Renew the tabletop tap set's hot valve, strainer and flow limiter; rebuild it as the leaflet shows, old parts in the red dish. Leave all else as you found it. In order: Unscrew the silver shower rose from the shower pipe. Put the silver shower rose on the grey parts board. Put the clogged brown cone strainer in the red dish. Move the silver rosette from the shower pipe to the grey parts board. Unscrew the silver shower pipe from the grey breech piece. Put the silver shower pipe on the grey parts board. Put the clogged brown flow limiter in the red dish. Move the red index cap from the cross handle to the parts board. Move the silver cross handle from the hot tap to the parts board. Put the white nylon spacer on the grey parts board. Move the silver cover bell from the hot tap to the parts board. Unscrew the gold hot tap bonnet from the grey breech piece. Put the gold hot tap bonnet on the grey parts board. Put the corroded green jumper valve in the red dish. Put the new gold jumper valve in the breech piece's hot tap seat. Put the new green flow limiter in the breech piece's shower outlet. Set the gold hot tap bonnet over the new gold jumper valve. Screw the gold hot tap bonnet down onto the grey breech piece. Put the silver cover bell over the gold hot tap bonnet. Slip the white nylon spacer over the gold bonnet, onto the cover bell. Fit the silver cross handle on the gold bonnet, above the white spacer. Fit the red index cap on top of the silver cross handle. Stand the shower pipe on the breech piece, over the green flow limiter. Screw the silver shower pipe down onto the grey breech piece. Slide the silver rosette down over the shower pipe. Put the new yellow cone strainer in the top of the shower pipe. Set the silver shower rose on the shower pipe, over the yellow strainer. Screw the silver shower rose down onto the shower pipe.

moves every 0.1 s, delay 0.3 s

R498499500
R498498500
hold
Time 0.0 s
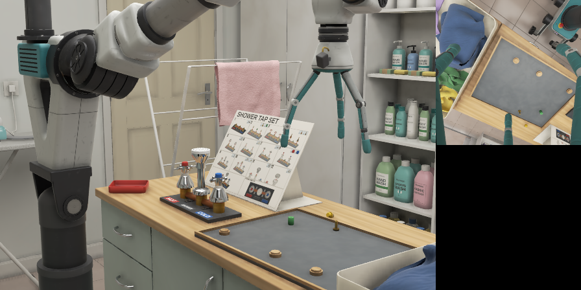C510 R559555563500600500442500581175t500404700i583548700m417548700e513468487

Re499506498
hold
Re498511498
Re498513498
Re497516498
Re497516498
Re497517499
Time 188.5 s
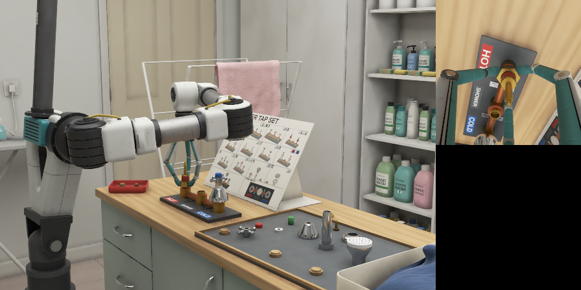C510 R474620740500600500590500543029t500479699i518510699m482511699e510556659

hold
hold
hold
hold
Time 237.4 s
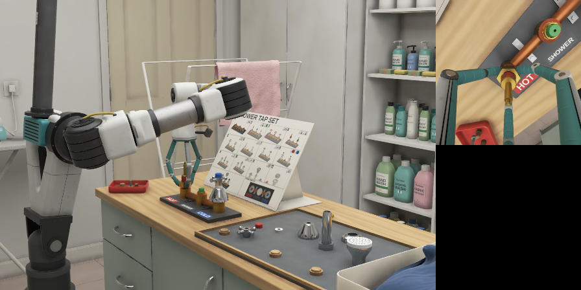C510 R474621740500600500422500438029t500479699i518510699m482511699e508542658

R499500500500579500500
R499499501500572500500
R499500501500560500500t500516495i476488491m523486491e496489500
R499500501500541500500t500505499i492496498m508495498
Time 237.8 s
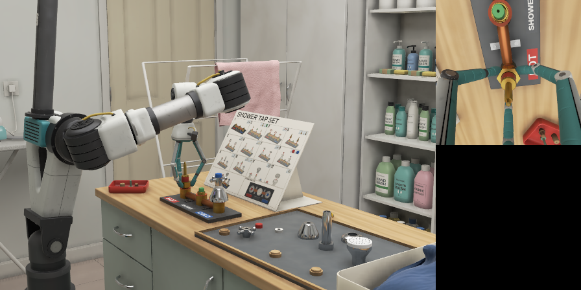C510 R474621740500600500402500519029t500480699i518511699m482511699e507537658

Rt500499500i500501500m499500500
Rt500499500i500501500m498500500
Rt500499500i500501500m498501500
Rt500498500i501501500m498501500
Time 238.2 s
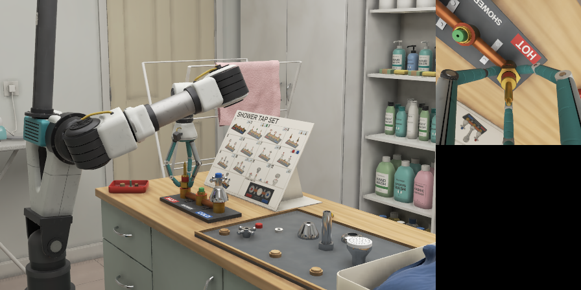C510 R474621740500600500431500572030t500479699i519510699m482511699e505534658

Rt500494500i504503500m495503500
Rt500494500i505504500
Ri504502500m496502500
R498499500500496500500
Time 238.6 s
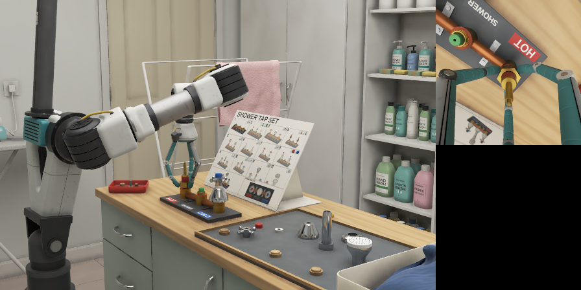C510 R474621740500600500434500575036t500476699i521512699m479512699e505533658

R498499500500478500500
R498499500500457500500
R499499500500438500500t500499500
R499499500500427500500
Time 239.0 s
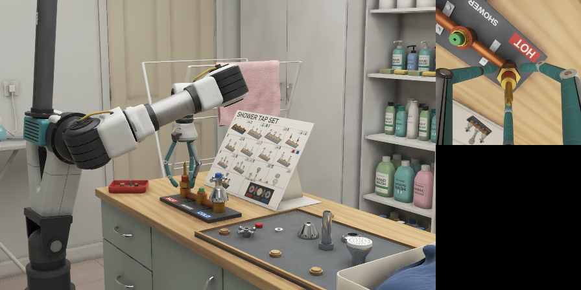C510 R474621740500600500433500574046t500471699i526515699m474515699e505533658

R499499500500422500500e505514500
R499499500500420500500
R499499500500420500500
R499499500500420500500
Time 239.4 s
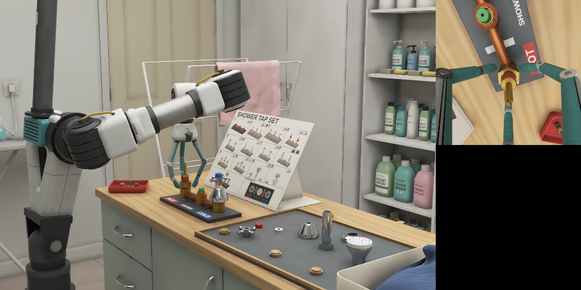C510 R474621740500600500402500519047t500470699i526515699m474515699e506537658

R498499501500419500500
R498499500500419499500e503511500
R498499501501419500500
R498499500501419500500
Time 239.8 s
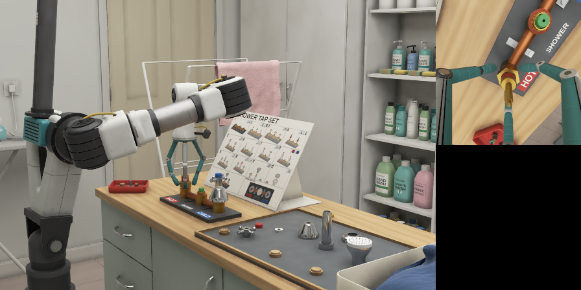C510 R474621740499600500421499438047t500470699i526515699m474515699e508541658

R499499500500419500500
R499499500500419500500
R498499500500419500500e502510500
R498499500500419500500
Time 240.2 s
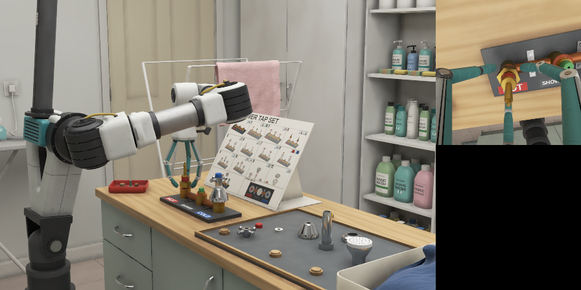C510 R474621740500600500497500400047t500470699i526515699m474515699e509545658

R498499500501419500500
R499499500501419500500
R499499500500419500500
R499499500500419500500e502509499
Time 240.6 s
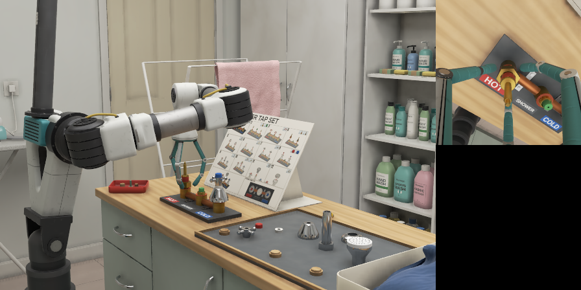C510 R474621740500600500574500433047t500470699i526515699m474515699e509548659

R498499501500419500500
R498499501500419500500
R499499500500419500500
R499500500500422500500t500502500i498499500m502499500e501506500
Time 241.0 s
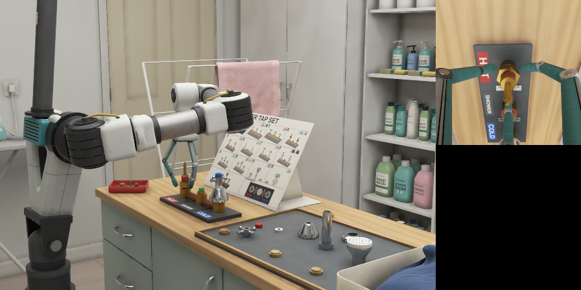C510 R474621740500600500599500514047t500470699i526515699m474515699e510551659

R499499500500437500500t500504500i496498500m504498500
R499499500500455500500
R498499500500474500500t500504500i496498500m504498500
Rt500504500i496498500m504498500
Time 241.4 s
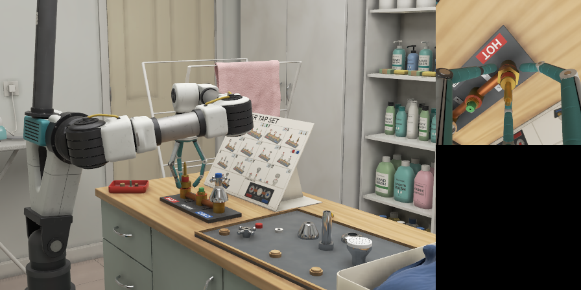C510 R474621740500600500555500584045t500471699i525514699m475514699e510553659

Rt500504500i496498500m504498500
Rt500504500i496498500m504498500
Rt500499500i499499500m501499500
Rt500508497i489493496m511493496
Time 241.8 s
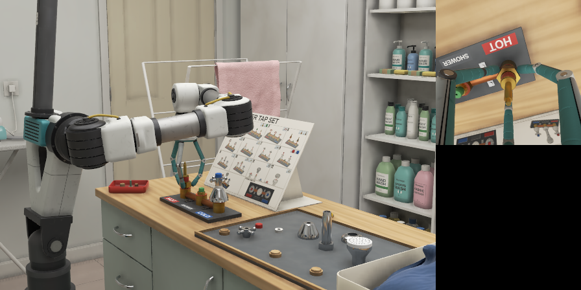C510 R474621740499600500527500596034t500476699i520512699m480512699e510554659

Rt500517494i478487491m522487491
R499499500t500523492i471483487m529483487
hold
Rt500521493
R499499500
Rm528484488
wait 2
R499499500500515499500
R499499500500531499500
R499499500500552500500
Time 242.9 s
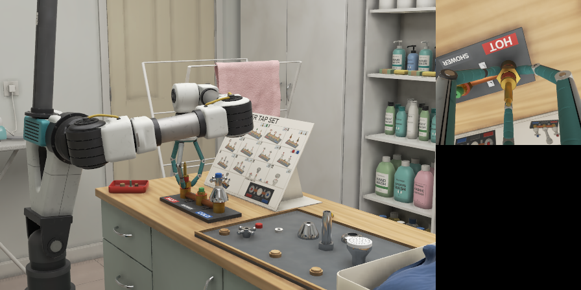C510 R474621740500600500527500596029t500479698i518511699m482511699e510554659

R499499500500565500500
R499499500500574500500e500493497
R499499500500578500500
R499499501500580500500
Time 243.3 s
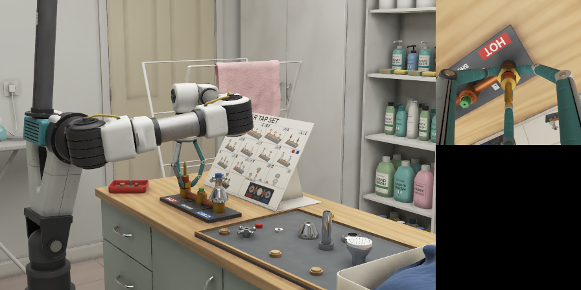C510 R474621740500600500550500587029t500479698i519510699m483511699e510554659

R499499501500581500500
R499499501500581500500i470485488m526483488
R499499501500581500500e499491498
R499499500500581500500
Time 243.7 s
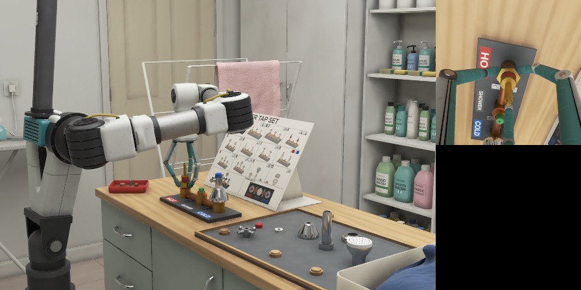C510 R474621740500600500597500524029t500479698i519510699m483511699e510551659

R499499500500580500500
R499499500499580500500
R499499500499580500500
R499499500499581500500e498491500
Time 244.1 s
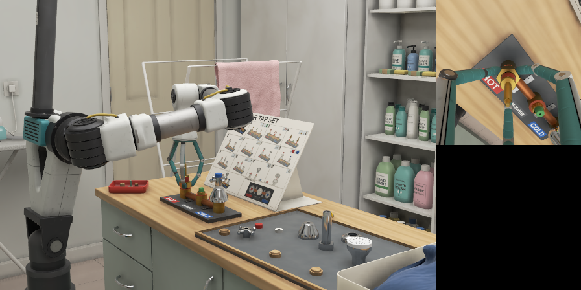C510 R474621740500600500574501433029t500479698i518511699m482510699e510549658

R499499500500581499500
R499499500500581499500i472484488m528484488
R499499500500581500500e498488497
R499499500500581500500
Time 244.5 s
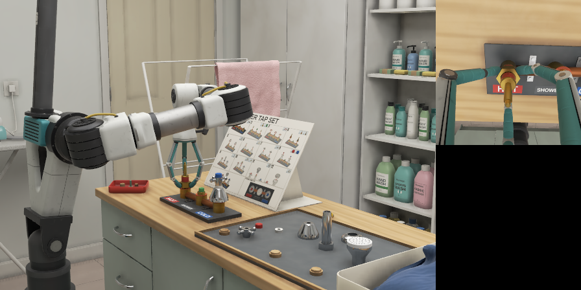C510 R474621740500600500497500400029t500479698i518511699m482510699e509546658

R500499500500580500500
R499499500500580500500
R499499500500580500500
R499499500500581500500
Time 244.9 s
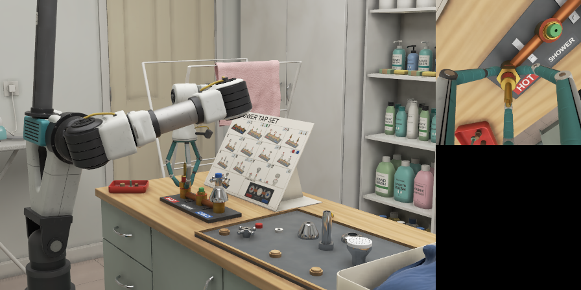C510 R474621740500600500422500438029t500479698i518511699m482511699e508542658

R499499500500579500500e495484499
R499499500500572500500
R499499500500560500500t500515496i478488492m522487492
R499499500500541500500t500505499i492496498m507495498
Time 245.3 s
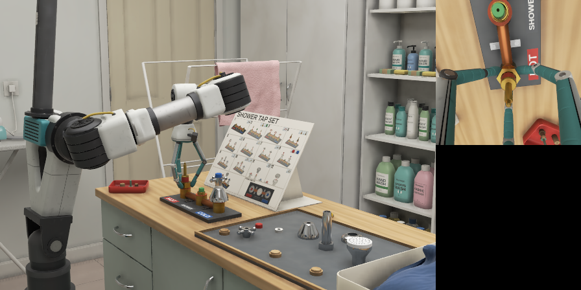C510 R474621740500600500402500519029t500479698i518511699m482511699e507539658

Rt500499500i500501500m499500500
R499499500t500499500i501501500m499500500
Rt500498500i501501500m498500500
Rt500498500i501501500m498501500
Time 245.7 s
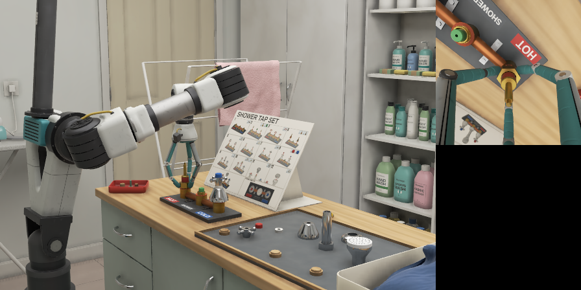C510 R474621740500600500431500572031t500479698i519511699m482512699e506534658

Rt500495500i504502500m495503500
Ri504503500
Rt500496501m496502500
R498499500500496500500i502501500
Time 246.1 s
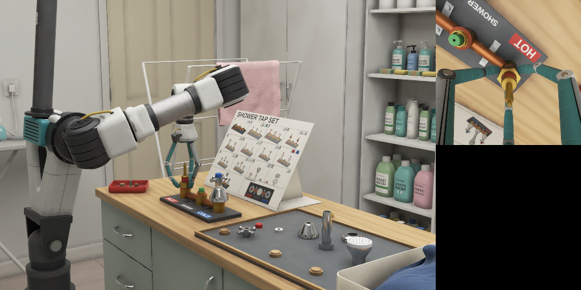C510 R474621740500600500434500575035t500476698i521512699m480512699e505534658

R498499500500479500500m499500500
R499499500500457500500t500499500
R499499500500438500500
R499499500500427500500
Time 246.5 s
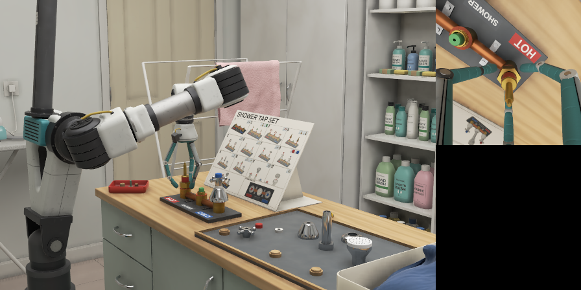C510 R474621740500600500433500575046t500471699i525515699m475515699e505534658

R499499500500422500500
R498499500500420500500e504514501
R499499501500419499500
R498499501500419499500
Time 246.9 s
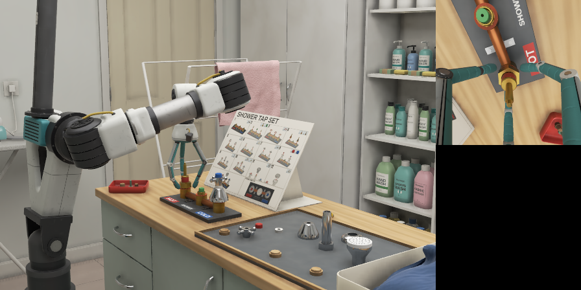C510 R474621740500600500402500520047t500470699i526515699m474515699e507537658

R498499501500419500500
R499499500500419500500
R499499500500419500500e503512500
R499499500501419500500
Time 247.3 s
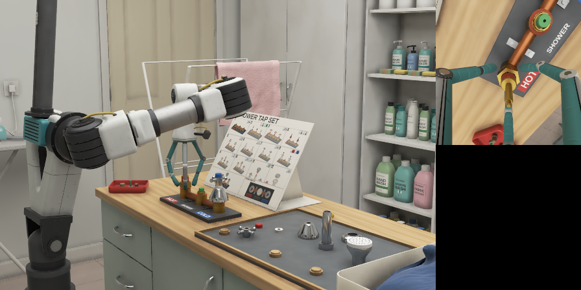C510 R474621740500600500422500438047t500470699i526515699m474515699e508541658

R498499500501419500500
R498499500500419500500
R499499500500419500500e502509500
R499499500500419500500
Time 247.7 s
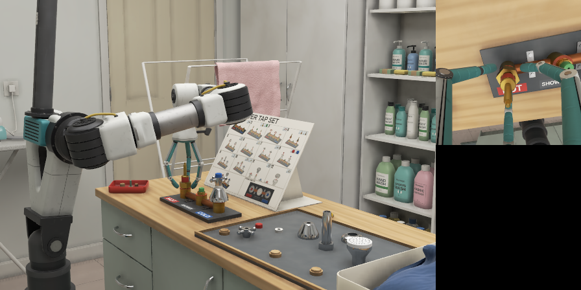C510 R474621740500600500486500401047t500470699i526515699m474515699e509545658

R498499501500419500500
R498499500500419500500
R498499500500419500500
R499499500501419500500e502508498
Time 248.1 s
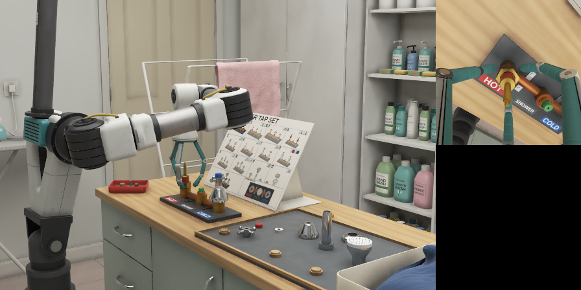C510 R474621740500600500575500433047t500470699i526515699m474515699e509548659

R499499500500419500500
R499499500500419500500
R498499500500419500500
R498499501500422500500t500502500i498499500m502499500
